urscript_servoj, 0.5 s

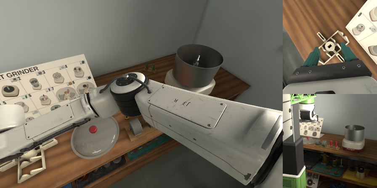R joints 1 71 -95 76 54 -50 -146, 927 428 933, 35 44 -82, 78 -62 0, 70. Torso joints 484. Base. Camera 503 146 1403, 51 -41 -75, -63 -78 0
servoj([0.0133, 1.2432, -1.6622, 1.3205, 0.9464, -0.8799, -2.5528])
rq_move(66)
set_torso([0.484])
set_base([0.000, 0.000, 0.0000])

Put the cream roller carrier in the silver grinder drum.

servoj([-0.0786, 1.2522, -1.6461, 1.1830, 1.0315, -0.8205, -2.6757])
set_base([0.000, 0.000, -0.0005])
